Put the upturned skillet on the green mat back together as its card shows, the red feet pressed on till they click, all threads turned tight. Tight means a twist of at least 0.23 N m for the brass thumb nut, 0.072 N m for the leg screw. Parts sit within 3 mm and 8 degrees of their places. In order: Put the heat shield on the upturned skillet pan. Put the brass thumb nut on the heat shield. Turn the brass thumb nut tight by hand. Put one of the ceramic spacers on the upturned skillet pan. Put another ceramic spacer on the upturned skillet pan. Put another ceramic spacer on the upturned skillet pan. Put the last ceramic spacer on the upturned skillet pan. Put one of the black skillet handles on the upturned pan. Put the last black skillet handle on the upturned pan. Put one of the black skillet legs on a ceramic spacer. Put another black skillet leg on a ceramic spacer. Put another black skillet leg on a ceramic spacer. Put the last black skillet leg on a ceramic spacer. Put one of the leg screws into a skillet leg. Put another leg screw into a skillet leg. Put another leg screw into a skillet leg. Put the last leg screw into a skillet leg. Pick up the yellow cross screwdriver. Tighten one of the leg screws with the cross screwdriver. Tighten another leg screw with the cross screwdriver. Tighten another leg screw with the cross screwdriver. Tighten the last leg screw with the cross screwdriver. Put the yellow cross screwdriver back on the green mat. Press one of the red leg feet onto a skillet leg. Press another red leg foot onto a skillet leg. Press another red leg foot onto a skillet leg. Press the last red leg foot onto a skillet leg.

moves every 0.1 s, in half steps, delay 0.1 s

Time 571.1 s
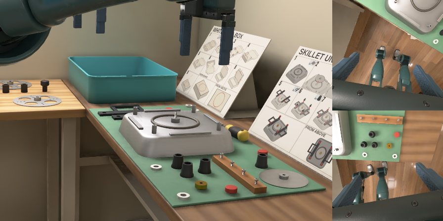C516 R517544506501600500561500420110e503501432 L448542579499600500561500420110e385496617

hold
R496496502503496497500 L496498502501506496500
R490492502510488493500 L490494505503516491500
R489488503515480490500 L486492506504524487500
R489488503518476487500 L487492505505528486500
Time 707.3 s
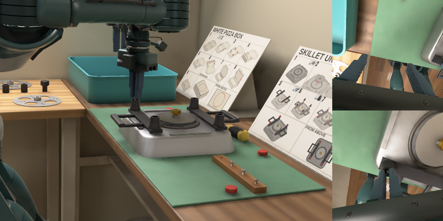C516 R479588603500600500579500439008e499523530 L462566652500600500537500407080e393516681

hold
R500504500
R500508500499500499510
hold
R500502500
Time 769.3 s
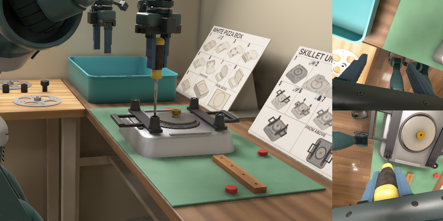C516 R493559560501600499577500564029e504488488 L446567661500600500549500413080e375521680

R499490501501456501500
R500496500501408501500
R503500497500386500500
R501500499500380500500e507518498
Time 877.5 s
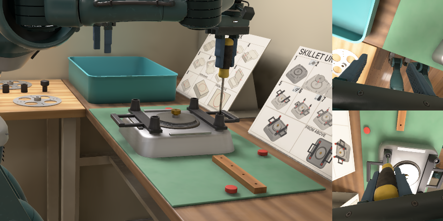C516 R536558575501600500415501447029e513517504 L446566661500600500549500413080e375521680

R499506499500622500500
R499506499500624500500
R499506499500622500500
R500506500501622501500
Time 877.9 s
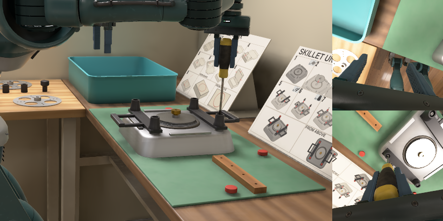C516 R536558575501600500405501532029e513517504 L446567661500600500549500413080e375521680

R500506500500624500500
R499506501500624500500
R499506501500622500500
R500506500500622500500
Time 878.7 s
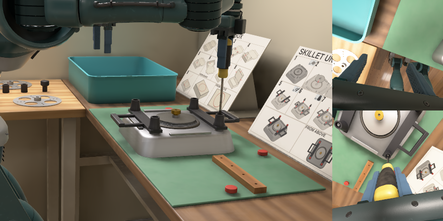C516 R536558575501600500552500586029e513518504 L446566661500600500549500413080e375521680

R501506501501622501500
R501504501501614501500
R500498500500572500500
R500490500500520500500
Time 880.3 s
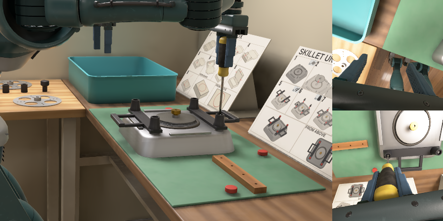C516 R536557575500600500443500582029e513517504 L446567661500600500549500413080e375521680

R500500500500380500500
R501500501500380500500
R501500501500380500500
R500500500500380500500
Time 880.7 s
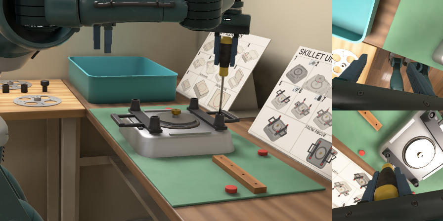C516 R536557575501600501400501508029e513517504 L446567661500600500549500413080e375521680

R500500500500380500500
R501500501500380500500
R500502503500380500500
R499502501500380500500
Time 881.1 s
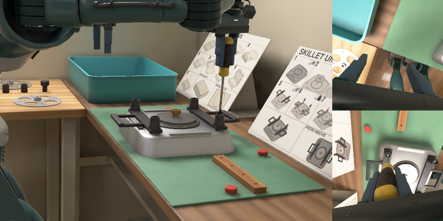C516 R536557575500600501432501427029e513518504 L446567661500600500549500413080e375521680

R499502501500380500500
R500502500500388500500
R500506500499428499500
R500510500500482500500
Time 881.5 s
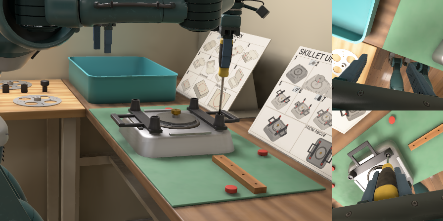C516 R536557576500600501512501401029e513518505 L446567661500600500549500413080e375521680

R500508500500546500500
R500508500501586501500e500498494
R500506500501566501500
R500506500500526500500
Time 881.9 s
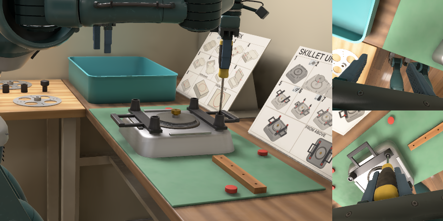C516 R536558576501600500491500400029e513518505 L446566661500600500549500413080e375521680

hold
hold
R500506500501546501500
R500506500501592501500
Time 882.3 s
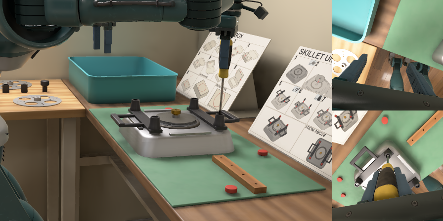C516 R536558576501600500480500402029e513517505 L446567661500600500549500413080e375520680

R500506500501610501500
R500506500501610501500
R500506500501612501500
R500506500500610500500
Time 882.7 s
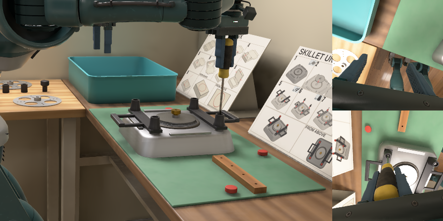C516 R536558575501600500420501440029e513518504 L446567661500600500549500413080e375520680

R500506500500612500500
R500506500500612500500
R500506500501612501500
R499506499501612501500
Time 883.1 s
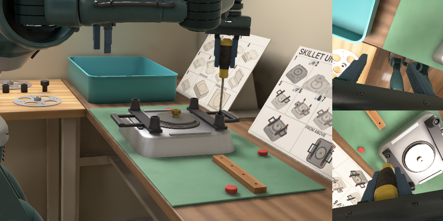C516 R536558575501600500401501517029e513518505 L446566661500600500549500413080e375520680

R499506499500612500500
R499506501500610500500
R499506501500612500500
R500506500500612500500e500496500
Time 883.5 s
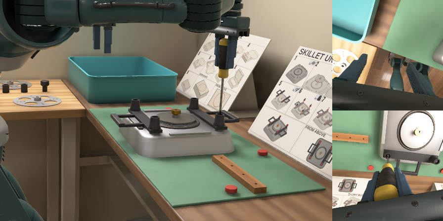C516 R536558575501600500444500583029e513518504 L446566661500600500549500413080e375520680

R500506500500612500500
R500506500500610500500
R500506500500610500500
R500506500500612500500
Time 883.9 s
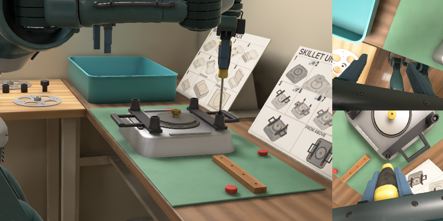C516 R536558575501600500522500597029e513518504 L446566661501600500549500413080e375521680

R501506501500612500500
R501506501500612500500
R501506501500612500500
R500504500500604500500
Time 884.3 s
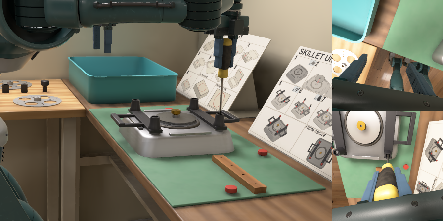C516 R536558575500600500586500551029e513518504 L446566661500600500549500413080e375521680

R500498500500566500500
R500490500500516500500
R500490500500456500500
R500496500500408500500
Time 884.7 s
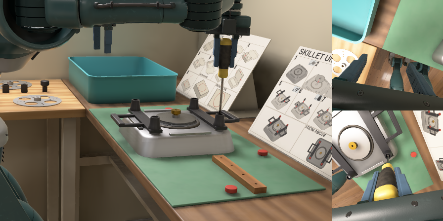C516 R536558576501600500600499506029e513518505 L447567661500600500549500413080e375521680

R500500500500386500500
R501500499500380500500
R500500497500378500500
R500500497500380500500
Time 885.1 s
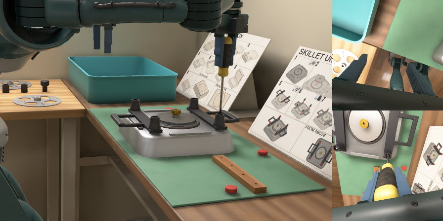C516 R536557575500600500567499574029e513518505 L447567661500600500549500413080e375521680

R500500500500380500500
R500500500500380500500
R500498500500380500500
R501498499500380500500
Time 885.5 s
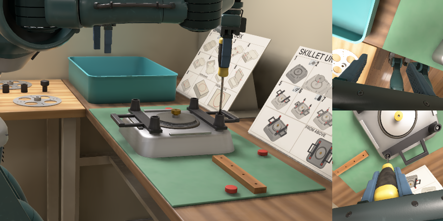C516 R536557575500600500484500599029e513518504 L446567661500600500549500413080e375521680

R503500500500382500500
R501500501500382500500
R500500500500380500500
R500500500500378500500
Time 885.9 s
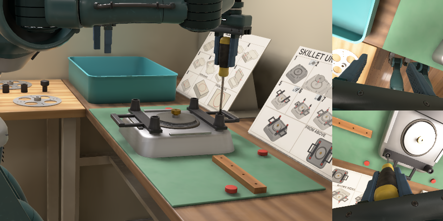C516 R536557575500600500414500550029e513518505 L446567661500600500549500413080e375521680

R501500501500380500500e498492496
R501500501500380500500
R501498501500382500500
R500500500500382500500
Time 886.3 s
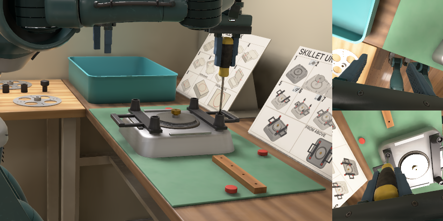C516 R536557575501600500407501463029e513517504 L446567661500600500549500413080e375521680

R499502501500380500500
R499502501500380500500
R499500501500378500500
R499500501500388500500
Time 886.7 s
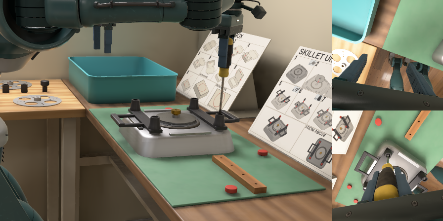C516 R536557576501600500470501405029e513518505 L446567661500600500549500413080e375521680

R500506500500428500500
R500510500500482500500
R500508500500546500500
R500508500500586500500
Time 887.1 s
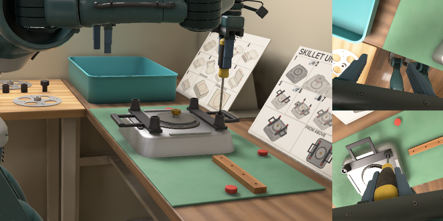C516 R536558576501600500521500402029e513518505 L446566661500600500549500413080e375521680

R500506500501566501500
hold
R500506500501506501500
hold
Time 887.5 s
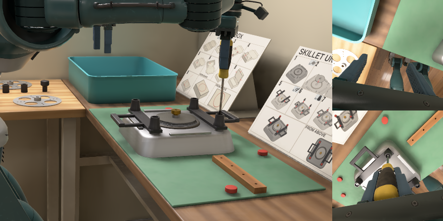C516 R536558575501600501480501402029e513518504 L446567661500600500549500413080e375521680

hold
R500506500500550500500
R500506500500600500500
R500506500501620501500
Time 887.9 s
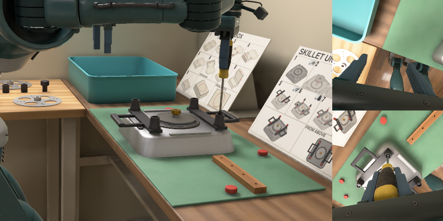C516 R536558575501600500467501406029e513518504 L446567661500600500549500413080e375521680

R501506499501620501500
R500506500501622501500
R500506500500624500500
R500506500500622500500
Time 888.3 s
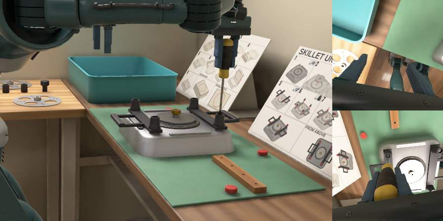C516 R536558575501600500406501466029e513519504 L446566661500600500549500413080e375521680

R500506500500622500500
R500506500500624500500e500496500
R500506500500622500500
R500506500500620500500
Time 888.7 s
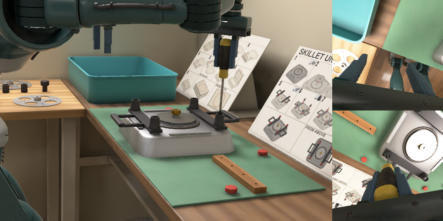C516 R536558575501600500415501553029e513518505 L446567661500600500549500413080e375521680

R500506500500620500500
R500506500501622499500
R499506501501624499500
R499506501500624500500
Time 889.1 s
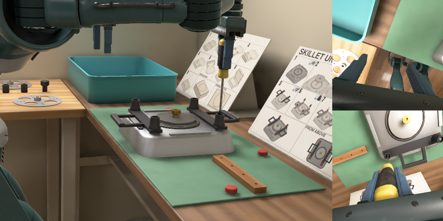C516 R536558575500600500487500599029e513518504 L446566661500600500549500413080e375521680

R501506501500622500500
R501506501500622500500
R501506501500622500500
R501506501500624500500
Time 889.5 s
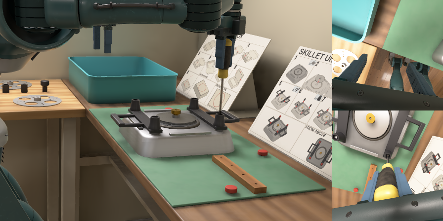C516 R536558575500600500569500573029e513518505 L446566661500600500549500413080e375521680

R500504500500616500500
R500498500500574500500
R500490500500520500500
R500490500501456501500
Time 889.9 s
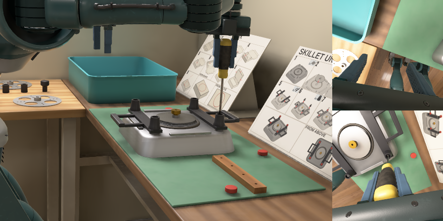C516 R536558576501600500600499506029e513519505 L446567661500600500549500413080e375521680

R499496499500406500500
R500500497500384500500
R501500499500380500500
R501500499500380500500
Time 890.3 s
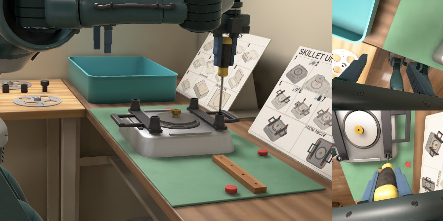C516 R536557575500600500582500558029e513518505 L446566661500600500549500413080e375521680

R500500500500380500500
R500500500500380500500
R501500499500380500500
R501500499500380500500
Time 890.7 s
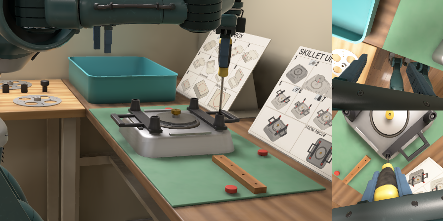C516 R536557575500600500506500600029e513518505 L446566661500600500549500413080e375521680

R501500499500380500500
R500500500501382499500e500492494
R501500501501380499500
R501498501500380500500
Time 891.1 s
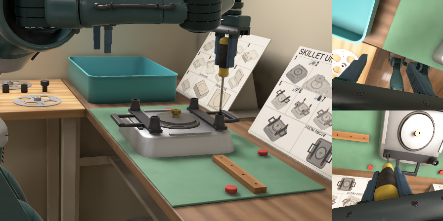C516 R536557575501600500426500567029e513518504 L447566661500600500549500413080e375521680

R501498501500380500500
R501498501500380500500
R500500500500380500500
R499500501500380500500
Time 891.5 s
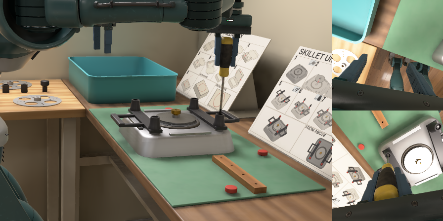C516 R536557575501600501401501485029e513518504 L446567661500600500549500413080e375521680

R499500501500378500500
R500500503500378500500
R500502500500382500500
R500502500500380500500
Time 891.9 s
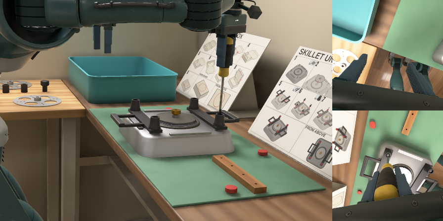C516 R536557576501600501450501414029e513518505 L446567661500600500549500413080e375521680

R500502500500388500500
R499506501500430500500
R499510501499482499500
R500508500500544500500
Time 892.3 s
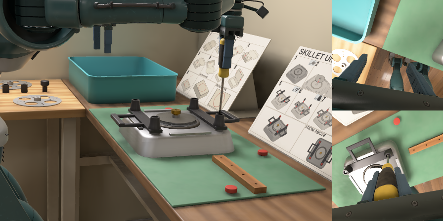C516 R536558576500600501521501402029e513518505 L446567661500600500549500413080e375521680

R500508500501584501500
R501506499501566501500
R500506500500528500500
hold
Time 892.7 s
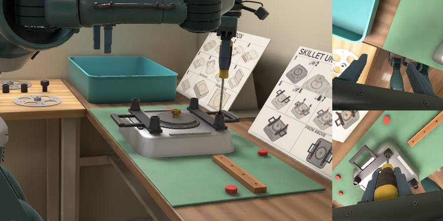C516 R536558575501600500482501402029e513519505 L446566661500600500549500413080e375521680

hold
R500506500501546501500
R501506499501590501500
R500506500500608500500
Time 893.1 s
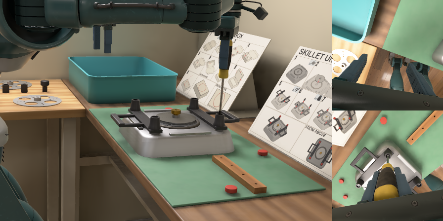C516 R536558575501600500468501405029e513519505 L446567661500600500549500413080e375521680

R500506500500610500500
R500506500500612500500
R501506499501612501500
R501506499501612501500e500498494
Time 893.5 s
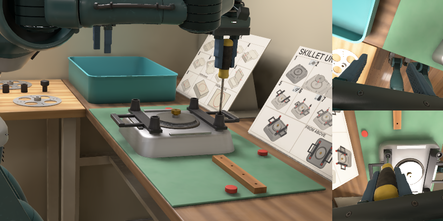C516 R536558575501600500410501457029e513519505 L446567661500600500549500413080e375521680

R499506499500610500500
R499506499500610500500
R500506500500612500500
R500506500500612500500
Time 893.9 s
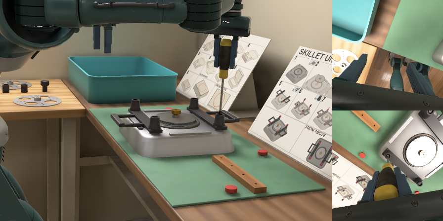C516 R536558575501600500407501536029e513518504 L446567661500600500549500413080e375521680

R499506501500610500500
R500506500500610500500
R500506500500610500500
R500506500500612500500
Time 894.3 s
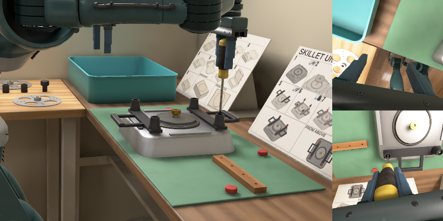C516 R536558575500600500462500593029e513519504 L446567661500600500549500413080e375521680

R499506501500612500500
R499506501500612500500
R499506501500612500500
R501506501500610500500
